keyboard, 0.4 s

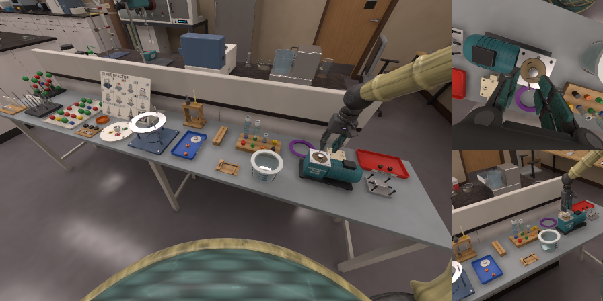R 456 503 520, 1 100 1, -94 1 33, 38. Base. Head 0 46. Camera 694, 0 72 70, 100 0 0

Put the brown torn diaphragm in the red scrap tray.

> a10 f19 s7
